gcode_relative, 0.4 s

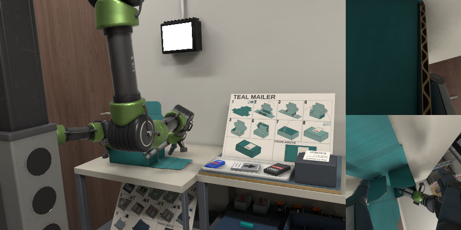R 491 -39 57, -7 70 -71, -97 11 21, 126, tips 0 -82 142, 12 78 144, -12 80 143. L 552 209 29, 78 2 -63, -4 100 -1, 5, tips 0 13 144, 12 -10 145, -12 -9 145. Base. Camera -515 -710 418, 85 50 -16, 50 -87 -6

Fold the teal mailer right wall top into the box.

T1 G91 G1 X-9.2 Y-23.9 Z18.5 A-1.8 B9.3 C-12.5 S108.9
T1 M100 (thumb) 0.0 14.9 1.2
T1 M100 (index) 0.0 -14.1 0.9
T1 M100 (middle) 0.0 -14.7 0.9
T2 G91 G1 X0.0 Y0.0 Z0.0 A0.0 B0.0 C0.0 S0.0
